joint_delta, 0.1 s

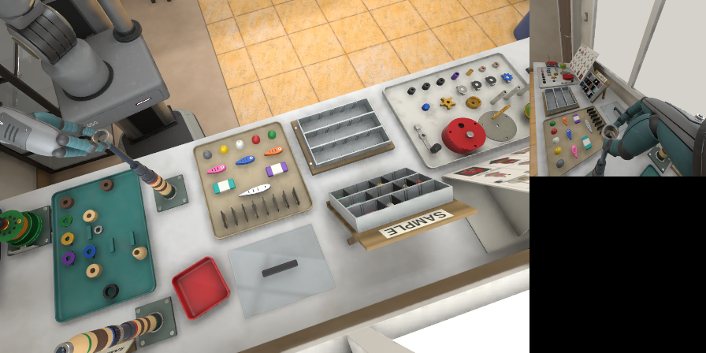R joints -30 5 -42 94 50 68 -36, 480 81 1058, -18 47 -86, 93 37 0, 12, tips 12 23 104, 13 57 105, 6 37 53. Torso joints 446. Base. Camera 792 238 1419, -34 11 -93, 46 89 -6

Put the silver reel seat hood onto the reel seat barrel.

R509515506569539453427488t501511497i502489497m500500500
